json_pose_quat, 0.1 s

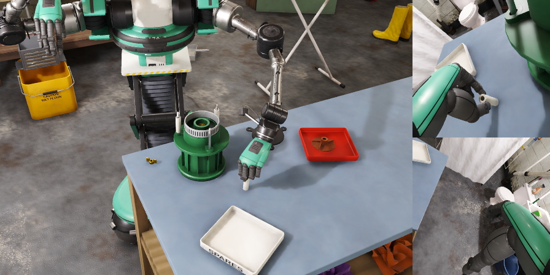R 362 -283 1240, 1 -1 -100, 100 0 1, 96, tips 15 -12 123, 21 106 124, 4 106 125, -13 107 122, -28 104 102. L 635 258 876, 0 0 -100, -70 71 0, 4, tips 15 -32 124, 16 -58 125, 6 -43 72, -10 -41 64, -21 -40 57. Base. Camera 1574 -8 1782, -78 11 -61, 13 99 1
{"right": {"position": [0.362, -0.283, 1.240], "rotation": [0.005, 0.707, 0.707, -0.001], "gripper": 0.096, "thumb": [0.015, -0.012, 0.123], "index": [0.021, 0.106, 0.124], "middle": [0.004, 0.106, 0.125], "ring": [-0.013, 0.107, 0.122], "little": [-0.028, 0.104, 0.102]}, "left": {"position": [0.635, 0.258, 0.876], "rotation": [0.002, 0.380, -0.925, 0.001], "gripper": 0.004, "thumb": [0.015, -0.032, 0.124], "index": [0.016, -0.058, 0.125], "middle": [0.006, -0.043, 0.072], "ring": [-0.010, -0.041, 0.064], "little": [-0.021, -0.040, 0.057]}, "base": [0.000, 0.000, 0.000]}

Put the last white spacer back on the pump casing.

{"left": {"position": [0.635, 0.258, 0.889], "gripper": 0.000, "thumb": [0.016, -0.046, 0.120], "index": [0.018, -0.045, 0.121], "middle": [0.006, -0.043, 0.069], "ring": [-0.010, -0.041, 0.061], "little": [-0.020, -0.041, 0.055]}}
